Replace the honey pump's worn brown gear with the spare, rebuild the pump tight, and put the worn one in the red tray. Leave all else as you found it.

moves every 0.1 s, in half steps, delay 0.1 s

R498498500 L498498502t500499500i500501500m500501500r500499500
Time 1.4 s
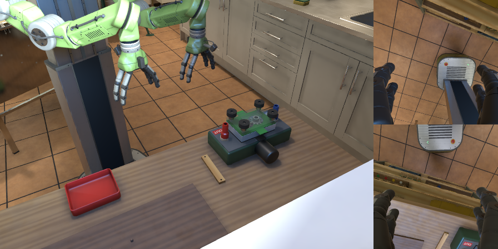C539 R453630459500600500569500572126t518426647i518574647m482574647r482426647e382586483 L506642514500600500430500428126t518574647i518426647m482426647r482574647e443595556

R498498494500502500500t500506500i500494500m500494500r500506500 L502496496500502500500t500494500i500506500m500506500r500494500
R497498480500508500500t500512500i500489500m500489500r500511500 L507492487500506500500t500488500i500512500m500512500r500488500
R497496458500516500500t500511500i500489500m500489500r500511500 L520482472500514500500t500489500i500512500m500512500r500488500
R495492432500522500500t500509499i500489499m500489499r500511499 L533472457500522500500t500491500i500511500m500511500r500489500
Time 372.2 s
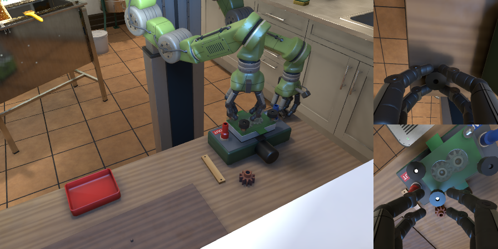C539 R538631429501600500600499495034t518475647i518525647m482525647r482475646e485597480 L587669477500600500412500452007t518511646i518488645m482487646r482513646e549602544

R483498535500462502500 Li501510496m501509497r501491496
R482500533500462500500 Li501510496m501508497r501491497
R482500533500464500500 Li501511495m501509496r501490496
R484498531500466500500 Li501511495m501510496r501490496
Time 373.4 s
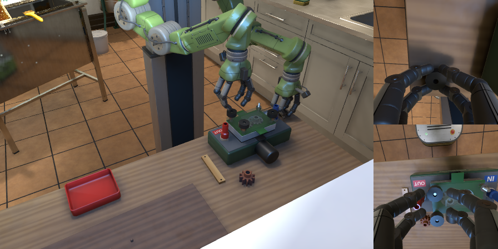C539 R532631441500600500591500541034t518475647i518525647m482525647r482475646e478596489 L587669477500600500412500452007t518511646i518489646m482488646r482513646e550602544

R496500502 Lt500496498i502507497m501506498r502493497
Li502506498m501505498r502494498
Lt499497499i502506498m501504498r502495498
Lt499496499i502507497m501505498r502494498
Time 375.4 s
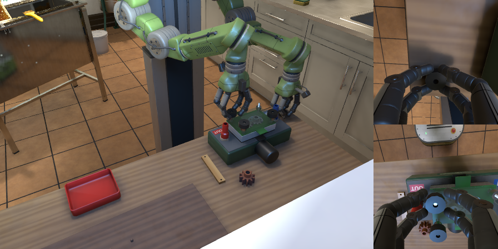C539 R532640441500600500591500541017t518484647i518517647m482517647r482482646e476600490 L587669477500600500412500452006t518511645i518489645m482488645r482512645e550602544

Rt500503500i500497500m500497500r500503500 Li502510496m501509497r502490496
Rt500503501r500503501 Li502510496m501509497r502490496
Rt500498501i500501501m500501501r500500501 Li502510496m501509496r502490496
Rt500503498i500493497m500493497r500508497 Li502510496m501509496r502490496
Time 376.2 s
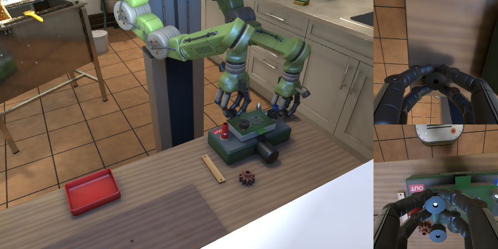C539 R532641441500600500591500541006t519489645i518511645m482512645r482485646e476600490 L587669477500600500412500452006t518511645i518489645m482488645r482512645e550602544

Li501510496m501510496r501490496
Rt500506498i500490496 Li501510496m501510496r501490496
R498500502500504500500 Li501510496m501510496r501490496
R498500502500522500500r500513496 Li501510496m501510496r501490496
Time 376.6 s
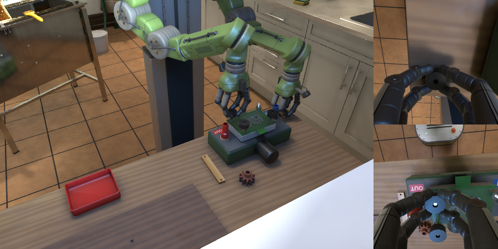C539 R532641441500600500592500540004t519490645i518510645m482512645r482486645e476601490 L587669477500600500412500452006t518511645i518489645m482488646r482512646e550602544

R498498502500540500500i500489496m500489496e502500498 Li501510496m501510496r501490496
R498498502500548498500t500506498m500488495r500514495 Li501510496m501510496r501490496
R498500500500548498500t500507497i500488495m500485494r500516494e500498500 Li501510496m501510496r501490496e500502498
R498500500500532500500t500509496i500487494m500483492r500518492 Li501510496m501510496r501490496
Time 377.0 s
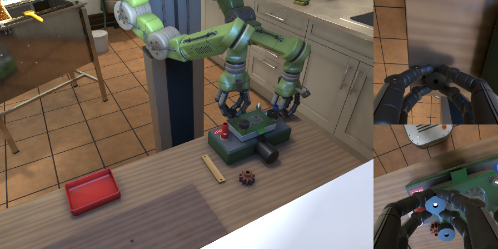C539 R532641441500600500600500509002t519490645i518508645m482512646r482486646e476601490 L587669477500600500412500452006t518511645i518489645m482488646r482512646e550602544

Li501510496m501510496r501490496
Rt499507497i500489495m500485493r500516493 Li501510496m501510496r501490496
Rt499506497i500490495m500486494r500515494 Li501510496m501510496r501490496
R498498500500504500500t499505498i500491496m500487495r500514495 Li501510496m501510496r501490496
R498498500500522500500r500513495 Li501510496m501510496r501490496
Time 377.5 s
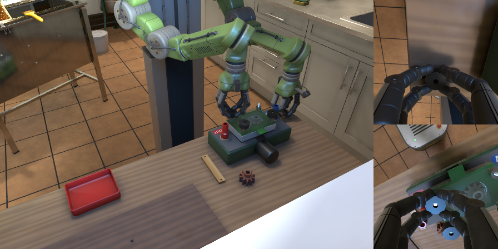C539 R532641441500600500600500504001t519491645i518508645m482512645r482487646e477600490 L587669477500600500412500452006t518511645i518489645m482488646r482512646e550602544

R498498500500542500500 Li501510496m501510496r501490496
R498498500500552498500t500505498i500492496m500488495r500512495 Li501510496m501510496r501490496
R498498500500550498500t500504498i500493497 Li501510496m501510496r501490496
R498498500500532500500i500495498m500489496r500511496 Li501510496m501510496r501490495
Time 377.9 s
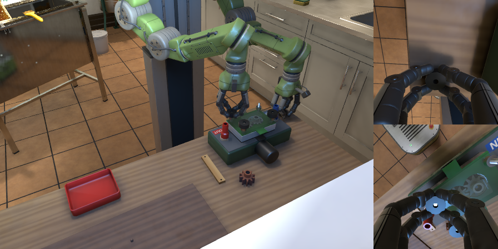C539 R532641441500600500597500475001t519490645i518508645m482512646r482487646e477602490 L587669477500600500412500452006t518511645i518489645m482488646r482512646e550602544

Rm500489496r500510497 Li501510496m501510496r501490495
Rm500487495r500510496 Li501510496m501510496r501490496
Rt500505498i500494497r500511495 Li501510496m501510496r501490496
Rt500504499i500496498m500490496r500508497 Li501510496m501510496r501490496
Rt500501499i500499499m500497499r500503499 Li501510496m501510496r501490496
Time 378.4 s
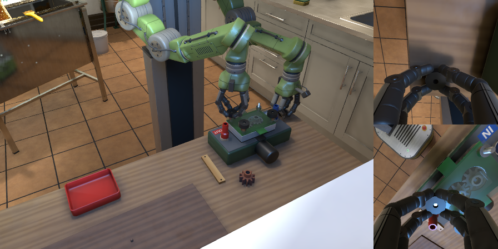C539 R532641441500600500595500467002t519489645i518508645m482514646r482487646e477602490 L587669477500600500412500452006t518511645i518489645m482488646r482512645e550602544

Rt500499500i500501500m500501500r500499500 Li501510496m501510496r501490496
Rt500498500i500502500m500501500r500499500 Li501510496m501510496r501490496
Rt500498500i500502500m500501500r500498500 Li501510496m501510496r501490496
Rt500497500i500503500m500502500r500498500 Lt500493497i501510496m501510496r501490496
Rt500494500i500509500m500506500r500494500e494484504 Li501510496m501510496r501490496
Rt500490501i500518501m500512500r500489500e494484504 Li501510496m501510496r501490496
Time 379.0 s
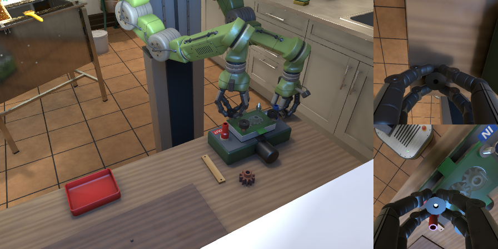C539 R532641441500600500594500467008t519485645i518509644m482517646r482483646e477602490 L587669477500600500412500452006t518511645i518489645m482488646r482512645e550602544

Rt500490501i500521502m500512500r500489500 Li501510496m501510496r501490496
Ri500514501m500506500r500494500 Li501510496m501510496r501490496
R498500502i500503501m500501500r500499500 Li501510496m501510496r501490496
Li501510496m501510496r501490496
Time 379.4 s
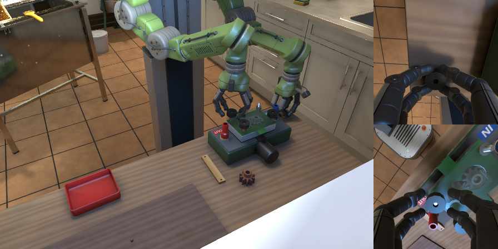C539 R532641441500600500594500466036t519476646i518528646m482527646r482474646e477601490 L587669477500600500412500452006t518511645i518489645m482488646r482512645e550602544

Li501510496m501510496r501490496
Ri500498500 Li501510496m501510496r501490496
Li501510496m501510496r501490496
Li501510496m501510496r501490496
Li501510496m501510496r501490496
R498498502500496500500 Li501510496m501510496r501490496
R498498502500476500500 Li501510496m501510496r501490496
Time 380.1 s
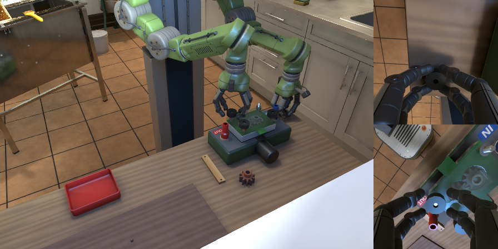C539 R532641441500600500594500467034t519476646i518525646m482526646r482475646e477601490 L587669477500600500412500452006t518511645i518489645m482488646r482512645e550602544

R498498502500450500500 Li501510496m501510496r501490496
R498500502500426500500 Li501510496m501510496r501490496
R498500502500410500500 Li501510496m501510496r501490496
R498500502500402500500 Li501510496m501510496r501490496
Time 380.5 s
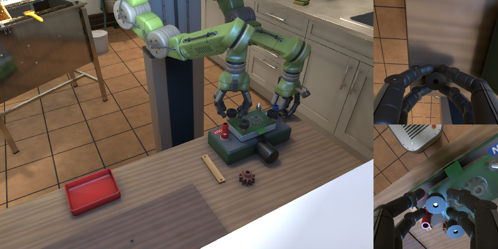C539 R532641441500600500600500509034t519476646i518525646m482526646r482475646e476599491 L587669477500600500412500452006t518511645i518489645m482488646r482512645e550602544

R498498500500400500500 Li502510496m501510496r502490496
R498498500500400500500 Li502510496m501510496r502490496
R500498502500402500500 Li502510496m501510496r502490496
R498500502500402500500 Li502510496m501510496r502490496
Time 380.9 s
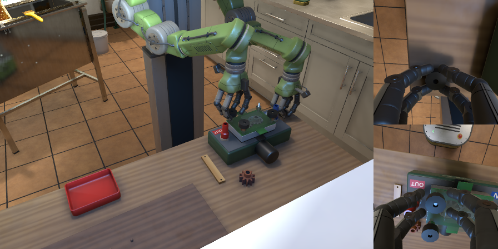C539 R532640441500600500567500574034t519476646i518525646m482526646r482475646e475595491 L587669477500600500412500452006t518511645i518489645m482488646r482512645e550602544

R498498502500402500500 Li502510496m501510496r502490496
R498498502500400500500 Li502510496m501510496r502490496
R498498502500400500500e500496500 Li502510496m501510496r502490496
R498498502500402500500 Li502510496m501510496r502490496
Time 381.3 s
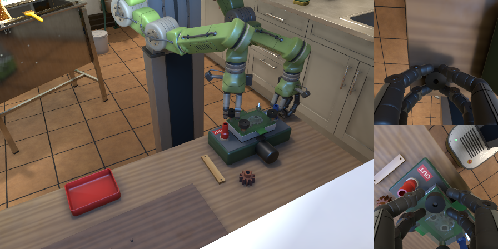C539 R532641441500600501499499600034t519476646i518525646m482526646r482475646e475593491 L587669477500600500412500452006t518511645i518489645m482488646r482512645e550602544

R500498500498404500500e500498500 L498496502i502510496m501510496r502490496
R500500502500416500500e502504500 L498486502i502510496m501510496r502490496
R498498502500436500500 L496470500500502500500i502510496m501510496r502490496
R498486500500464500500 L492442497500504500500i502510496m501510496r502490496
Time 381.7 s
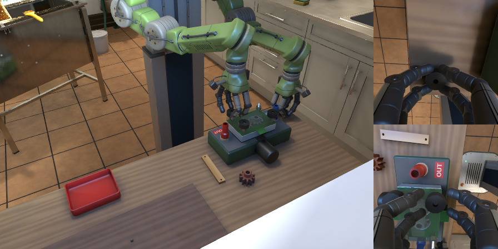C539 R532641441500600500438500578034t519476646i518525646m482526646r482475646e475592491 L587667477500600500412500452006t518511645i518489645m482488646r482512645e549601545

R498476498t500501500i500498500m500498500r500502500e504496496 L485418493500508500500i502510496m501510496r502490496
R501466480498492502500t500502500i500496499m500497499r500503499e515492483 L477402490500512500500i502510496m501510496r502490496e501478492
R505464458496486504500t500505499i500491498m500491498r500508498e526480470 L471398486500514502500i502510496m502510496r502490496e505488484
R509474429492478505500t500499500i500499500m500500501r500500501 L462400479502514502500i502510496m502510496r502490496e506486475
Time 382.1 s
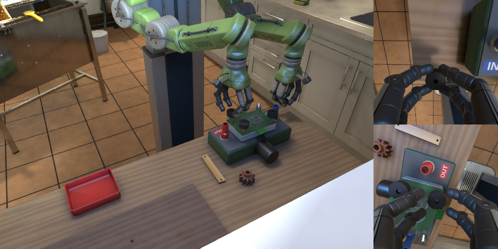C539 R532635438499600499428500569030t519477646i518523646m482524646r482477646e478590488 L583649475501600499409500458006t518511645i518489645m482488646r482512645e549597544

R511490409490472507500t500503500i500496500m500496500r500504500 L454408469502516500500i502510496m502510496r502490496e504478470
R513500403488468507500t500498501i500504501m500503501r500497501 L435432461502518500500i502510496m502510496r502490496e500480466
R513500401488468505500 L418454452500516502500i502510496m502510496r502490496e495484462
R511500403488468505500i500503501 L412474450500514502500i502510496m502510496r502490496
